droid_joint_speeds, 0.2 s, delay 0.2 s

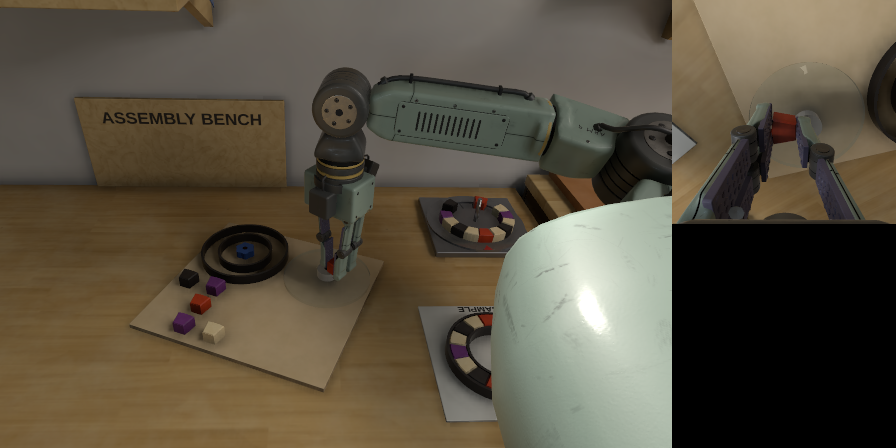R joints 28 110 -80 105 112 -93 -61, 634 222 71, 0 0 -100, 63 78 0, 21. Torso joints 612. Base. Camera 44 261 543, 82 -5 -57, -4 -100 3

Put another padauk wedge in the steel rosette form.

[0.17, 0.11, -0.16, -0.26, 0.08, 0.05, 1.19, 0.86, -0.004, 0.000, 0.000, 0.00]
